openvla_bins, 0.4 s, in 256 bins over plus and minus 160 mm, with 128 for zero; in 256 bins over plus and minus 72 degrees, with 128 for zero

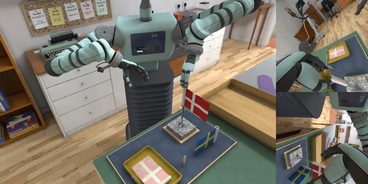R 2 -42 778, 49 87 -4, 73 -38 57, 70, tips 13 -2 105, 17 81 106, 3 81 105. L 191 -37 740, 6 82 57, 38 -55 74, 21, tips 12 -21 104, 20 -56 105, 5 -53 105. Base. Camera 689, -6 -82 -57

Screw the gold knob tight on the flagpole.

128 128 128 128 128 128 220 128 128 128 128 128 128 128 128 128 129 128 129 126 89 100 103 129 132 128 128 125 128 128 120 127 128 128 128
